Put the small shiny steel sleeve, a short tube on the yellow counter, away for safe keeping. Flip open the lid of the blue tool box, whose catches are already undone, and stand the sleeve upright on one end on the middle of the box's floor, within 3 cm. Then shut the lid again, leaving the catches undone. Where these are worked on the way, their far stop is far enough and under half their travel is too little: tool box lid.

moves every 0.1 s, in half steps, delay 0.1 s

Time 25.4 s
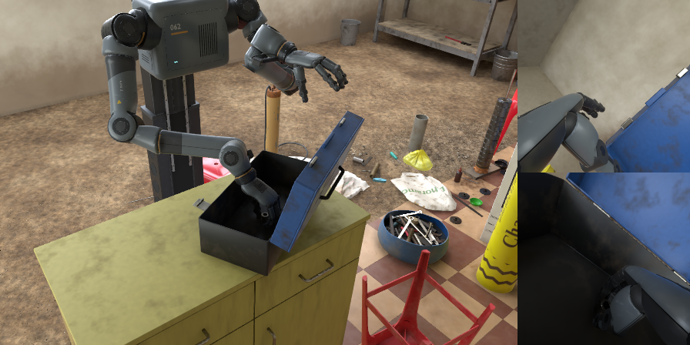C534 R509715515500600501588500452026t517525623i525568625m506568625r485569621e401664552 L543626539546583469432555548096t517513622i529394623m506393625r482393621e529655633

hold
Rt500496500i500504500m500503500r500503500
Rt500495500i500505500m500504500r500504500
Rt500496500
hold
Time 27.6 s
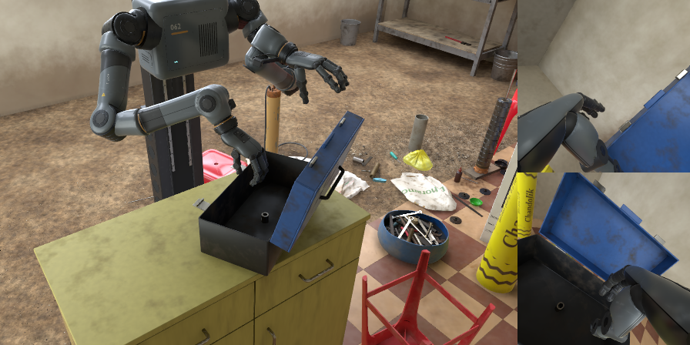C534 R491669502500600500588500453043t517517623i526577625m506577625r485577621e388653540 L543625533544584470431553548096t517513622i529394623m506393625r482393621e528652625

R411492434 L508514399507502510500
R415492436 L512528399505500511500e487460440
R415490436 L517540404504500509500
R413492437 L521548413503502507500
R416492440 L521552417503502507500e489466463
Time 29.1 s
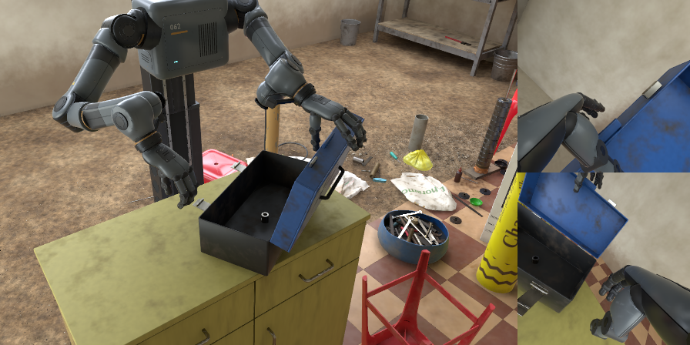C534 R454665474500600500588500452043t517517623i526577625m506577625r485577621e369646540 L548641493533592477426540553096t517513622i529394623m506393625r482393621e524635604

hold
hold
hold
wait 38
L495514503
L489530505
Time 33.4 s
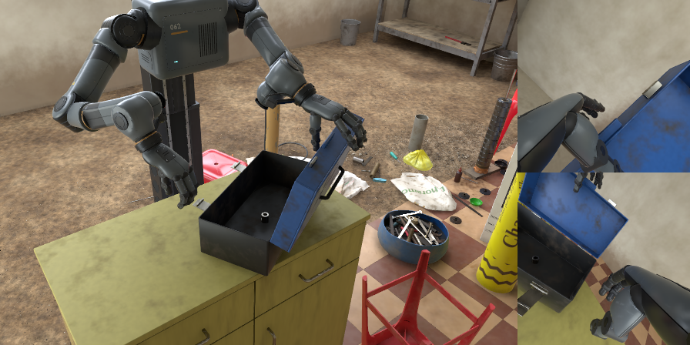C534 R454665474500600500588500452043t517517623i526577625m506577625r485577621e369646540 L548641493533592477426540553096t517513622i529394623m506393625r482393621e524636605

L481548507
L474554510498500501500
L456534519
L439504526e502516514
L424492531i499509504e511504510
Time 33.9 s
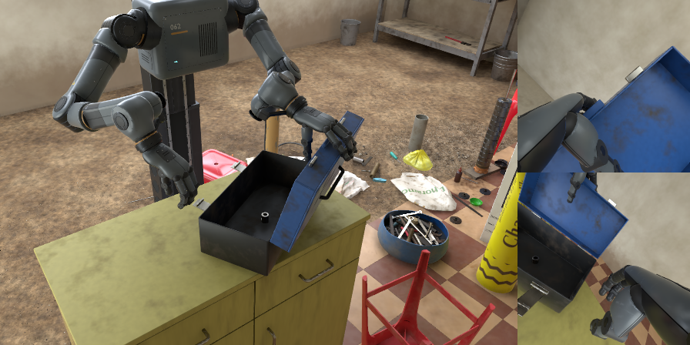C534 R454665474500600500588500452043t517517623i526577625m506577625r485577621e369646540 L542650496533591476425541552096t517513622i530386620m506393625r482393621e522642608

L418492532504502500500i499514506e502508508
R499500498 L413500530505504502500i498517507e490512502
R498502496 L409512527505506502500i498519508e496506500
L413522526i498516506e494506501
R502500499 L417522526501504497500i500503501e486514502
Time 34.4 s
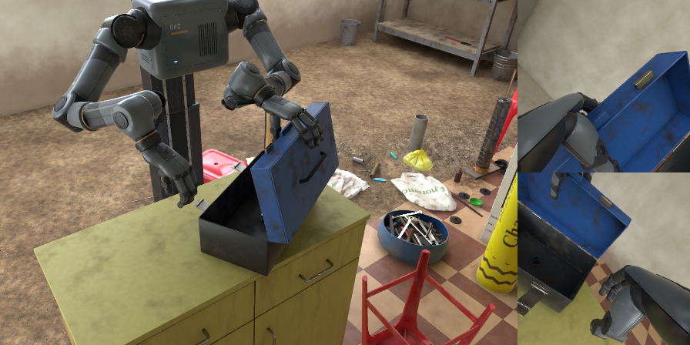C534 R453665474500600500588500452043t517517623i526577625m506577625r485577621e369646540 L519648505533591474427542554096t517513622i529399625m506393625r482393621e522644610

L421534529497504495500i501495498e479524508
L425546529494504492500i501492498
L435556526493504490500
L441560526492506488500
R499502498 L455562526490504487500i500498499
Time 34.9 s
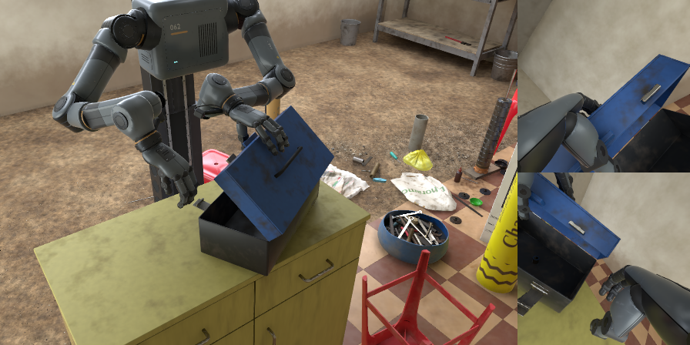C534 R454665474500600500588500452043t517517623i526577625m506577625r485577621e369646540 L499660512539587469432550554096t517513622i529395624m506393625r482393621e517652613

L463562524490504487500e493520519
L469558519490504487500e493514514
L475552516490502489500e489512510
L476542514494500492500e484514508
R503500501 L473532513497500495500t499498500e477518508
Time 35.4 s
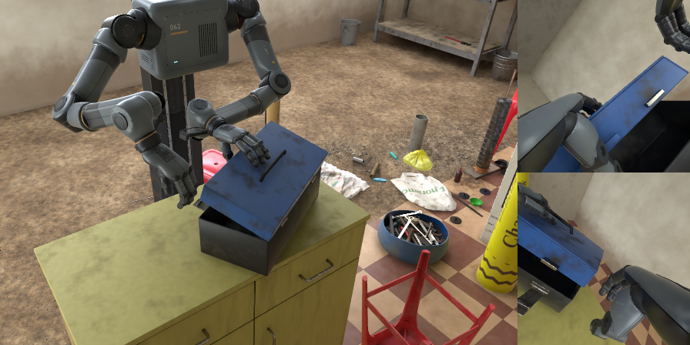C534 R453665474500600500588500452043t517517623i526577625m506577625r485577621e369646540 L490675517548578459440563550096t517514621i529394623m506393625r482393621e513656617

L468522513500500500500e477518508
L467514515502500504500t499497501
L465506514505502506500t500498501
L462504513508500507500t500500501
L464510513508500507500
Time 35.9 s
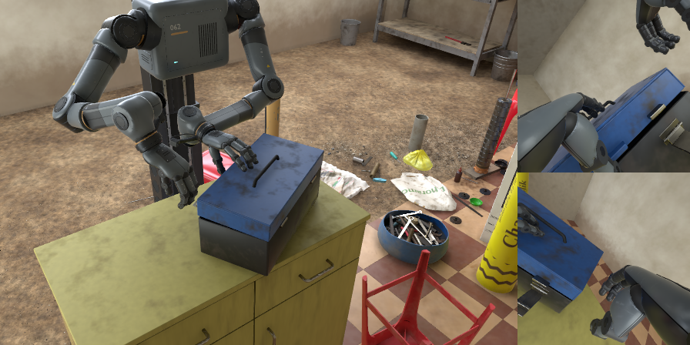C534 R454665474500600500588500452043t517517623i526577625m506577625r485577621e369646540 L481679521546579460440561551096t516512622i529394623m506393625r482393621e507660618

L472518511506500508500
L484524508505500506500
L491532504504500505500
L495536503504500505500i500504502m500505501
L498534501m500507502
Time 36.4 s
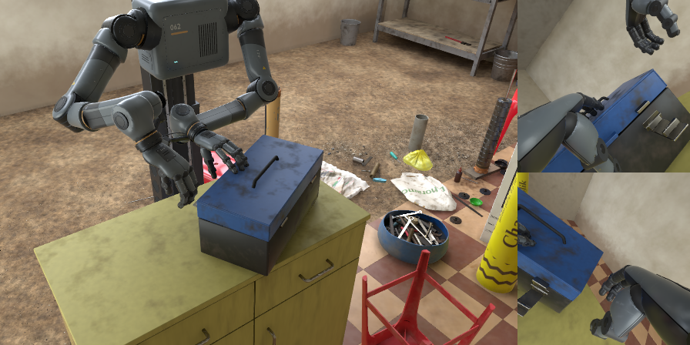C534 R454665474500600500588500452043t517517623i526577625m506577625r485577621e369646540 L476683523543582463437557553096t516512622i530390622m506388623r482391621e504661618

L500532500i499508504m500510503r500504501
Li499511505m500514504r501507502
Li499514505m500516504r501509503
Li498516506m500519504r501511504
Li498517506m500520504r501511504
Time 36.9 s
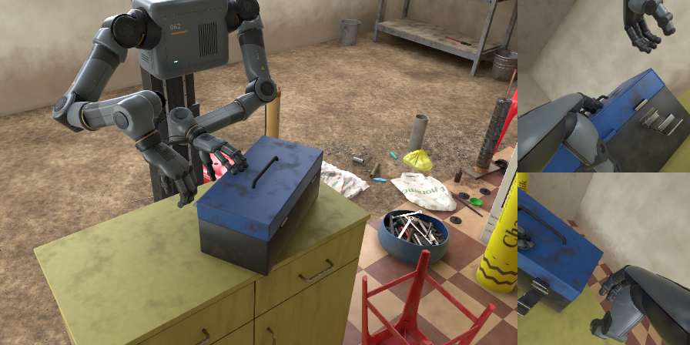C534 R454665474500600500588500452043t517517623i526577625m506577625r485577621e369646540 L475684524544581461438559552096t516513622i530387620m506384622r481388619e503662619

Li498517506m500521504r501511503
Li498517506m500521504r501511503
Li498518506m500522504r501512503
Li498519506m500523503
Li498519506m500524503r501512503
Li498520506m500524503
Li498521506m500525503r501512503
Li498521506m500526503
L498524501i498521506
L498512501i498522506m500527502
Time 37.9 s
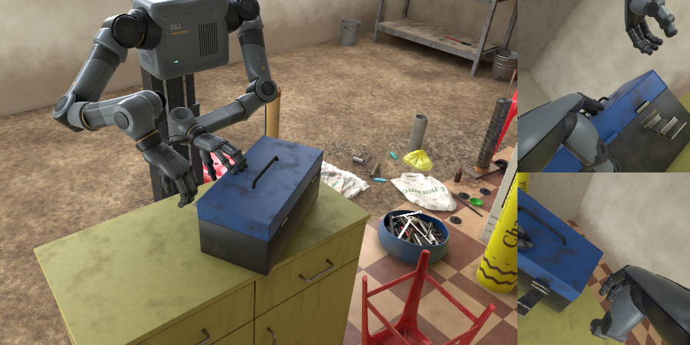C534 R454665474500600500588500452043t517517623i526577625m506577625r485577621e369646540 L476683523545580460438560551096t516512622i529391622m506389624r482393621e504661618

L500486500e508496498
L504454503m500523501e512490492
L520430506m500515500r500498500e522488496
L545414510i500497499m500495500r499492498e538486502
R501500502 L561418513i502485497m500482500r499491498e548484508
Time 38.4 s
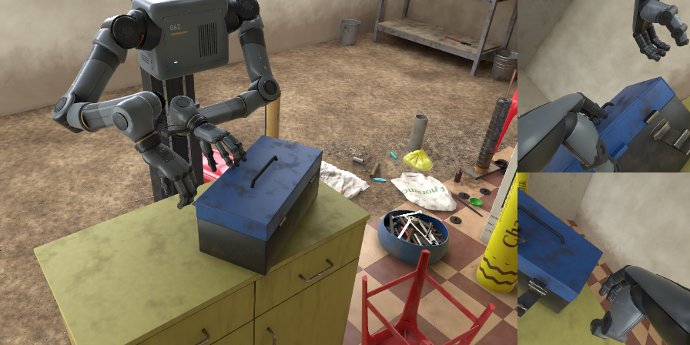C534 R453665473500600500588500452043t517517623i526577625m506577625r485577621e369646540 L478672524542583464437555554082t516512622i527412628m506415626r483401623e509659617

R501500502 L571430515i502483496m500480499
R502500499 L563446512500500500500i502485496
L541462507m500494499
R498500501 L520478504
hold
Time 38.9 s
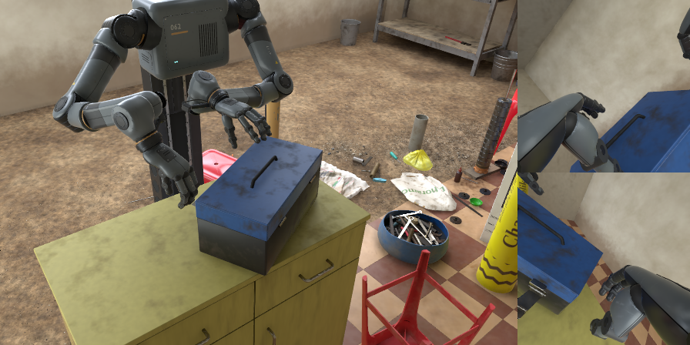C534 R454665474500600500588500452043t517517623i526577625m506577625r485577621e369646540 L493657527541584464436554554096t516512622i529394624m506394625r482394621e518656621

L501500502
hold
hold
hold
hold
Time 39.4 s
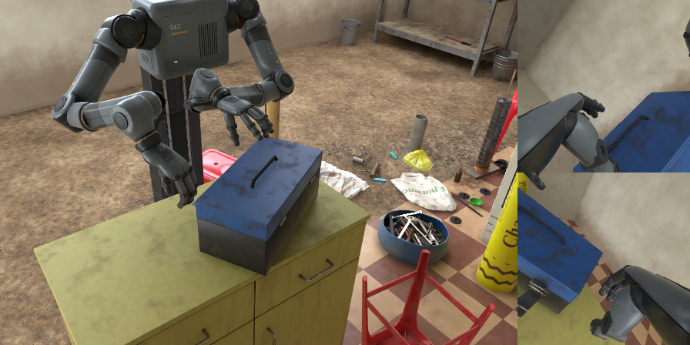C534 R454665474500600500588500452043t517517623i526577625m506577625r485577621e369646540 L493656527541584464436555554096t516512622i529394623m506393625r482394621e518656621

hold
R500500500
L500500500
hold
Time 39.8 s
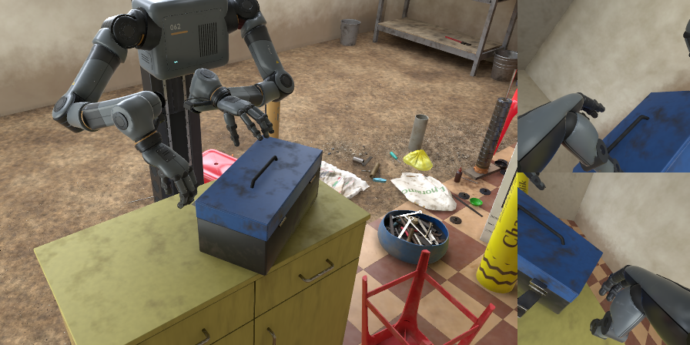C534 R454665474500600500588500452043t517517623i526577625m506577625r485577621e369646540 L493656527541584464436555554096t516512622i529394623m506393625r482394621e518656621

hold
hold
hold
hold
hold
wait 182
done
